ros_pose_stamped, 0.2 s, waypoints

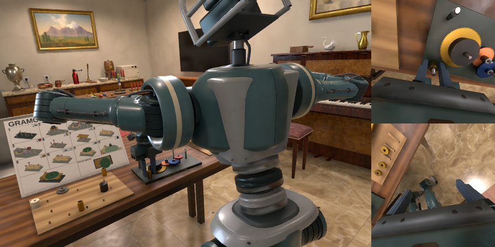R 268 -370 975, -1 0 -100, -50 -86 0, 110. L 339 186 837, 0 -1 -100, 17 -99 0, 27. Base. Camera -481 416 1272, 86 -42 -28, -46 -89 -6
right_pose: {position: {x: 0.2679, y: -0.3702, z: 0.9747}, orientation: {x: 0.966, y: -0.260, z: -0.006, w: 0.000}}
right_gripper: {position: 0.1100}
left_pose: {position: {x: 0.3394, y: 0.1863, z: 0.8375}, orientation: {x: 0.996, y: 0.086, z: -0.002, w: 0.003}}
left_gripper: {position: 0.0269}
base: {forward: 0.0000, left: 0.0000, turn_left: 0.000}

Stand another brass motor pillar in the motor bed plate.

left_pose: {position: {x: 0.3394, y: 0.1863, z: 0.8485}, orientation: {x: 0.996, y: 0.086, z: -0.002, w: 0.003}}
base: {forward: -0.0002, left: 0.0001, turn_left: 0.000}
